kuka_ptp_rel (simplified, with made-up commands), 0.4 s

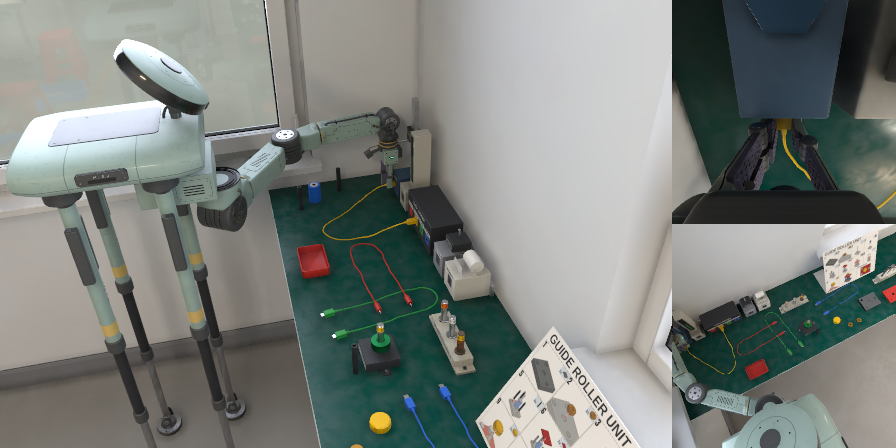R joints -57 95 91 53 -95 -92 4, 807 345 53, 0 0 -100, 0 -100 0, 17. Torso joints 611. Base. Camera 322 -1508 1175, 12 82 -56, 98 -19 -6

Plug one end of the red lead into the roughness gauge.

PTP_REL {A1 0.13, A2 -0.02, A3 0.03, A4 -0.24, A5 0.05, A6 0.02, A7 -0.03}
GRIP(34.1)
SET_base({forward -0.3, left -0.1, turn_left 0.01})
